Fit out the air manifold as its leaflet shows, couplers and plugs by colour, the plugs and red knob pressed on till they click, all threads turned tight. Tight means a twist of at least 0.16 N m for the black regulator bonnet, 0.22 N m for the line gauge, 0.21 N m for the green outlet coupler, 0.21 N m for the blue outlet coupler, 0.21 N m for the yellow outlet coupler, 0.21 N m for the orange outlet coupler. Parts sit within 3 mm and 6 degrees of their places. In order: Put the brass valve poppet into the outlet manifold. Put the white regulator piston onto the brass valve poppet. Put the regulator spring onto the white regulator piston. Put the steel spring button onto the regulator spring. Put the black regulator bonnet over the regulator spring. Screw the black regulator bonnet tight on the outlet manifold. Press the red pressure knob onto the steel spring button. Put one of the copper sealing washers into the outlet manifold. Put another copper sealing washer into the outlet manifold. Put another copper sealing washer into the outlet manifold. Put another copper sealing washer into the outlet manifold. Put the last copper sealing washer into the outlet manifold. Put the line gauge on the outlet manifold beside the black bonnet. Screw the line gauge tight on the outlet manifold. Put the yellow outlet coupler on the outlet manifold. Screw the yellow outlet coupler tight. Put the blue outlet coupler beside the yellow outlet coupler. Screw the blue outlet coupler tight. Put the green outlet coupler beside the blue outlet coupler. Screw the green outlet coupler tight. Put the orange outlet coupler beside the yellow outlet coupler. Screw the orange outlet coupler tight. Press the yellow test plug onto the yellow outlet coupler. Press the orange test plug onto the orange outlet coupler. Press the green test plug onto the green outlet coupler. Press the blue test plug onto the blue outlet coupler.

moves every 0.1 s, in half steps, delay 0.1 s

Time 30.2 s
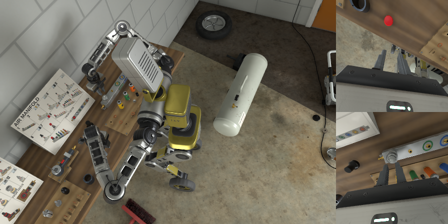C559 R363829484500600500552500585019e410756535 L383822385500600500520500598032e412777320

B499500484
B499500468
R501500503 B499500453
L499500502 B499500442
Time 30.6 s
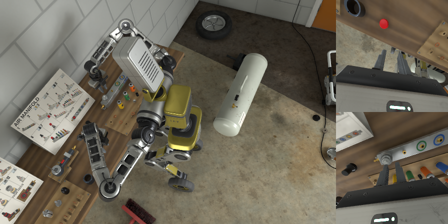C559 R367829492500600500559500580019e419756539 L379822392500600500529500596032e403777325

R501500503 B499500435
B498500433
B498500436
B499500444
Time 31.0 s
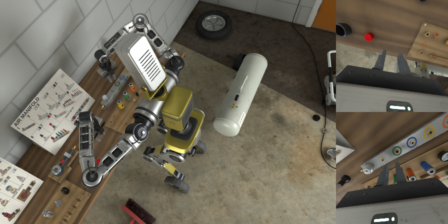C559 R381829511500600500574500567019e441756546 L372822410500600500547500588032e382777339

L500500500 B499500455
B499500470
R499500497 L501500498
B492500505
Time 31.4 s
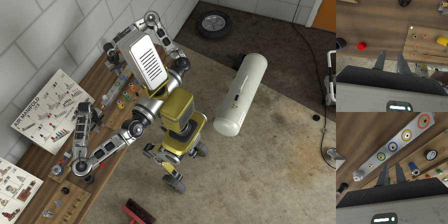C559 R388829518500600500580500560019e451756548 L370822419500600500555500583032e373777347

B477500518
B463499527
R502496496 L505498496 B456499532
B460499529
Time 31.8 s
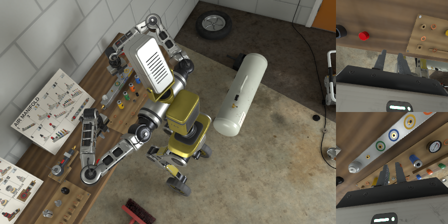C559 R394829505500600500576500565019e455756539 L384822404500600500549500587032e391777334

B474500519
B490500507
hold
R499502502
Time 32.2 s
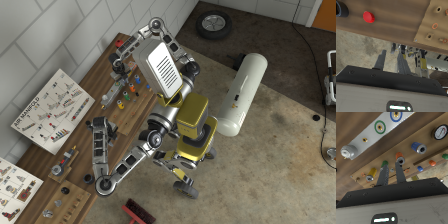C559 R397829499500600500573500568019e457756535 L391822398500600500546500589032e401778327

hold
hold
hold
R514490517500500500514 L505504521
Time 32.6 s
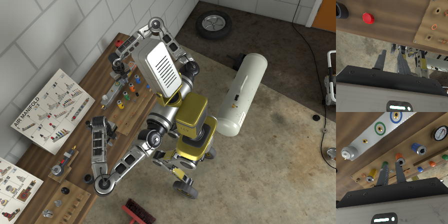C559 R397829499500600500573500568019e457756535 L390822398500600500546500589032e401778327

R529480534 L511510547
R549478556 L516516575
R562480570 L519520592
R569482578e590504544 L521520600e450430605
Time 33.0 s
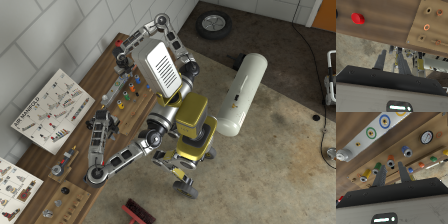C559 R407824510499600500573500568033e470756543 L394825412500600499546501589032e392766341

R569484578e591508538 L523522601e457440613
R569486578e591518533 L521522600e461456618
R569488578 L521522600e469470620
R569490578e589544530 L523522601e477482619
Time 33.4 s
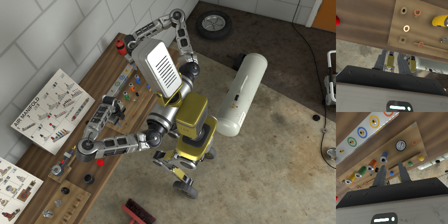C559 R422821527499600500573501568033e491759551 L399830434500600499546501589032e383755367

R571492579e586556526 L523522601e485492617
R569496578 L520524602e493498614
R561500572 L520524602e500506609
R546504554 L521524600e506512606
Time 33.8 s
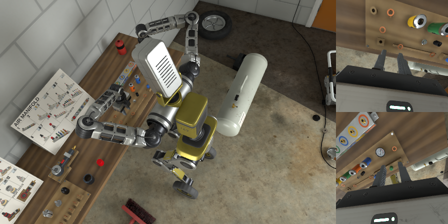C559 R437820543499600500573501568033e509771554 L403835456500600499546501589032e381754393

R529508534 L521524600e511518601
R514506517 L519524599e517522598
L519526599e522528594
L518526596e526532587
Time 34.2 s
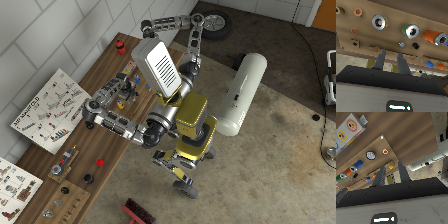C559 R441821548500600500573500568033e513774554 L408841477500600499546501589032e385759415

R500500500 L517526586e528534579
L512524566e524528556
L507520542
L501510519
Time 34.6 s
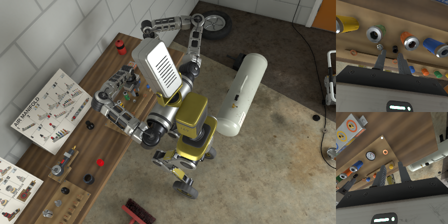C559 R441822548500600500573500568033e513774554 L412846492500600499546501589032e391766428

hold
hold
hold
hold
hold
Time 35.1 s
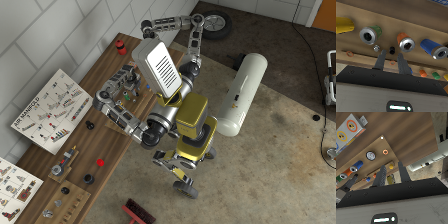C559 R441821548500600500573500568033e513774554 L412846492500600500546500589032e391766428

hold
L499514502
L499526502
L500530500
L500524500
L500514500
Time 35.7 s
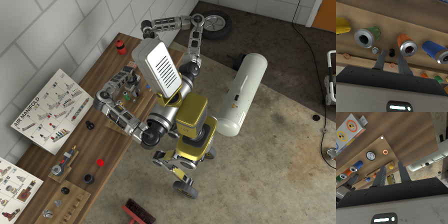C559 R441821548500600500573500568033e513774554 L411852493500600500546500589032e390769429

hold
hold
L500500500500500500468
hold
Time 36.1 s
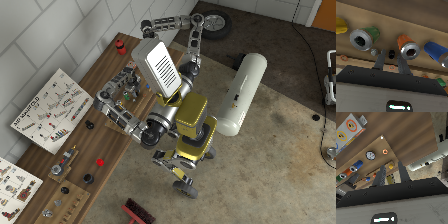C559 R441821548500600500573500568033e513774554 L411853493500600500546500589032e390770430

hold
hold
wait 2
L500476500
L498450499
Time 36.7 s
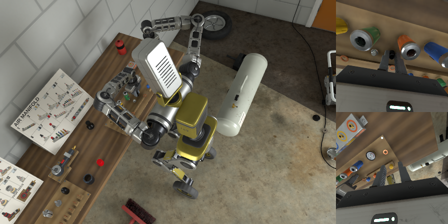C559 R441821548500600500573500568033e513774554 L411851493500600500546500589016e390769429

R500500500 L490424497e502460480
L477412497e501456473
L447422492
L422442485
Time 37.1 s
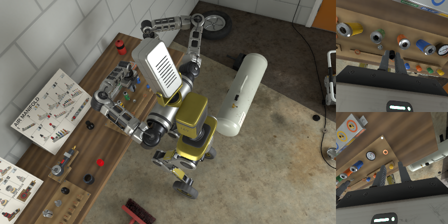C559 R441822548500600500573500568033e513774554 L406834492500600500546500589016e390761423

L405462483
L400478483
L396490482e482510474
L396496482e484514483
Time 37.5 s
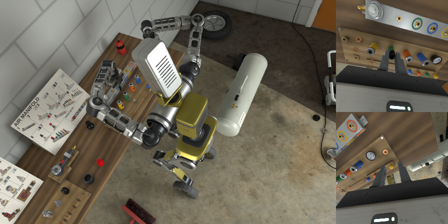C559 R441821548500600500573500568033e513774554 L384828488500600500546500589016e385762416

L400504483e486520488
L408512482
L431516488
L458516493
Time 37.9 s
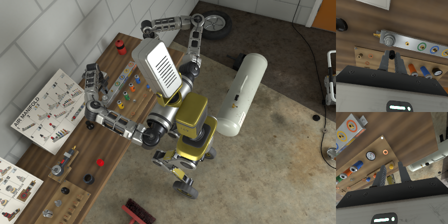C559 R441822548500600500573500568033e513774554 L365830484500600500546500589016e382767415

L481510497
L494502499
hold
L500500500
hold
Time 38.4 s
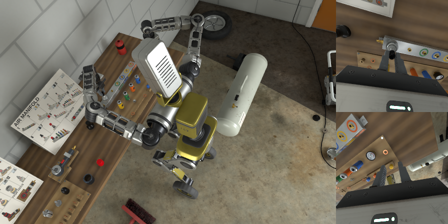C559 R441821548500600500573500568033e513774554 L362831484500600500546500589016e381769415

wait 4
L500504500
L499510502
L500516500
L500518500
L500520500
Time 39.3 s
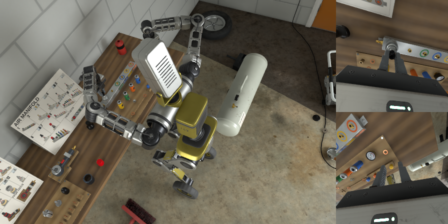C559 R441822548500600500573500568033e513774554 L362834484500600500546500589016e381770415

L500520500
L500512500
hold
hold
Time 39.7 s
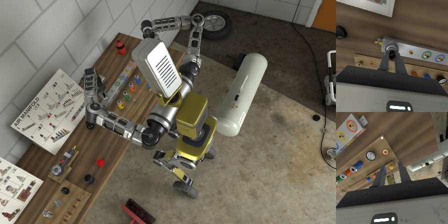C559 R441821548500600500573500568033e513774554 L362837484500600500546500589016e381771415

L500500500500500500510
hold
hold
hold
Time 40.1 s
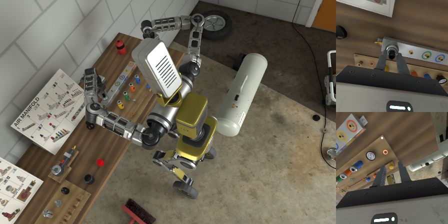C559 R441821548500600500573500568033e513774554 L362837484500600500546500589026e381771415

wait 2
L502482501
L509464500
L535458498e507464490
L566464495e509458484
L588480493e508464486
